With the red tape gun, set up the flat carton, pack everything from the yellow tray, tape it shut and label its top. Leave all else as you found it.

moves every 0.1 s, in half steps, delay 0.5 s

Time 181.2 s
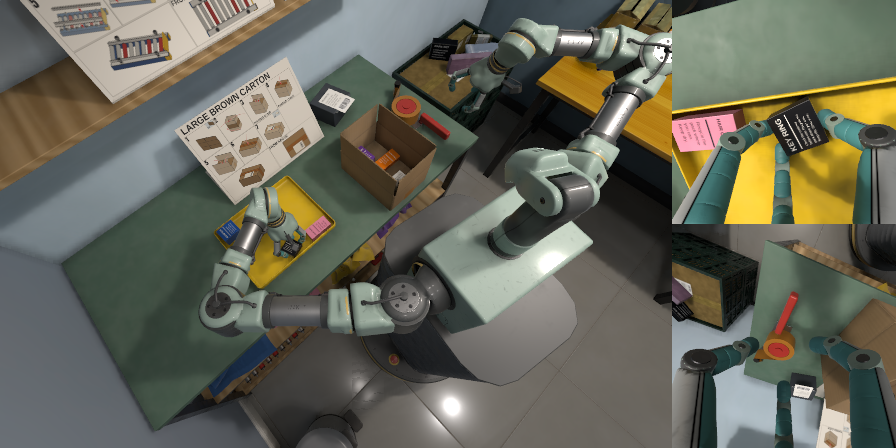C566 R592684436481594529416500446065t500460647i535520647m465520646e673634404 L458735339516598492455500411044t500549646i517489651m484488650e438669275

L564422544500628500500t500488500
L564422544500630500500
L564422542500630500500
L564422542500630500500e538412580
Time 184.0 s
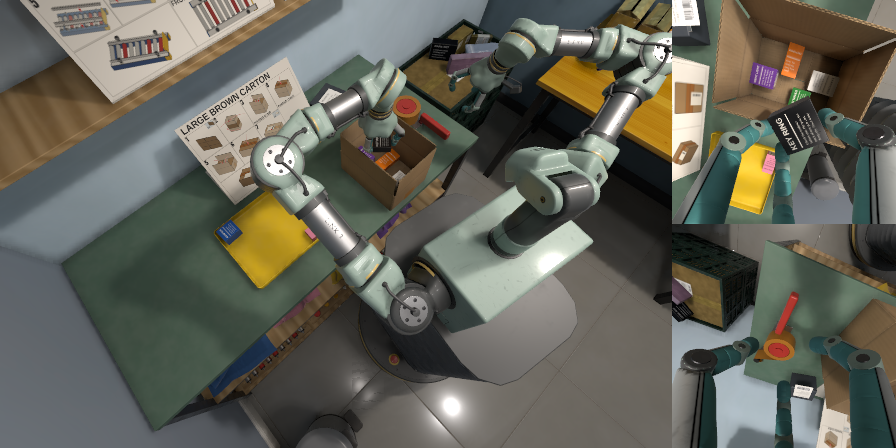C566 R593684437481594529416500446065t500460647i535520647m465520646e673634404 L523678392502599516599500489044t500551647i517490651m485489650e471621333

L524646484
L524646476
L524640476
L518628482
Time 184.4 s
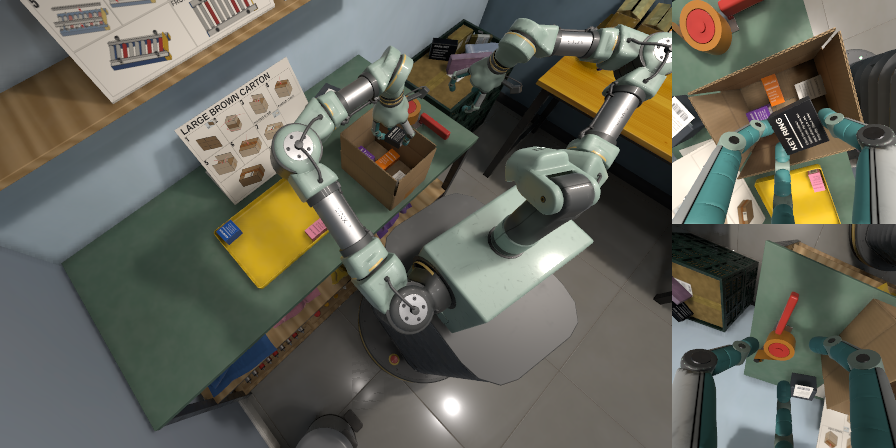C566 R593684437481594529416500446065t500460647i535520647m465520646e673634404 L534682401511599512574500433044t500551647i517490651m485489650e479625342

L512616488
L504592492
L500568494
L500540496
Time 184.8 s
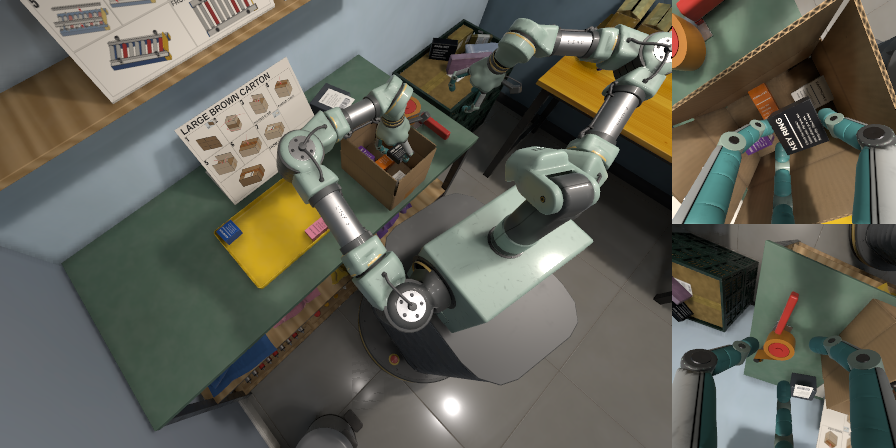C566 R593684436481594529416500446065t500460647i535520647m465520646e672633404 L538703401512599511568500427044t500551647i517490651m485489650e478638348

hold
hold
hold
hold
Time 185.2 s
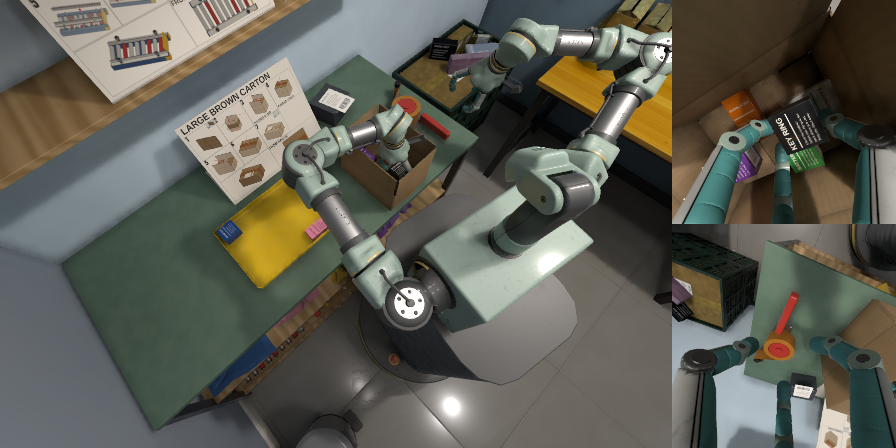C566 R593684437481594529416500446065t500460647i535520647m465520646e673634404 L541722399513599512568500427044t500551647i517490651m485489650e478650351

hold
L498498498
hold
L498498496
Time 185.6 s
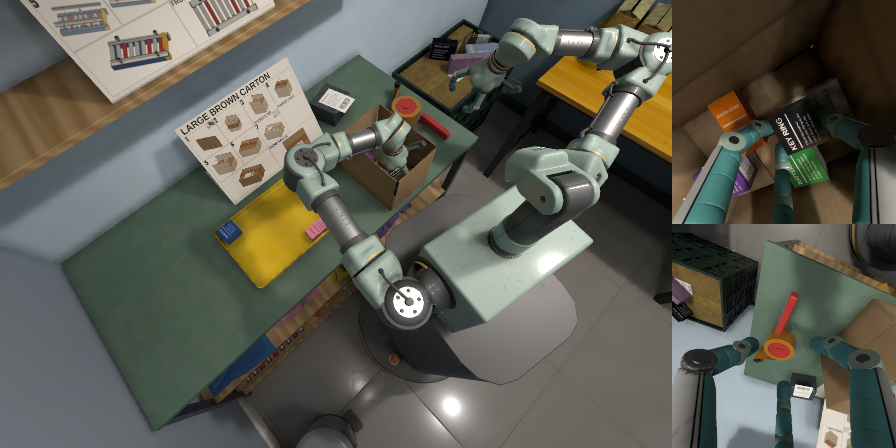C566 R593684436481594529416500446065t500460647i535520647m465520646e673634404 L541728399513599512568500427044t500551647i517490651m485489650e478653351

L498498496
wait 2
Lt500512499i504498500m494502500
L498498498500502500500m493503500
Lt500512499m493504500
L500498498t500509499i504498499m496499499
Lt500504500i504498499m497496499
Lt500500501i502499499m500496499
Lt500497501i499500499m502498499
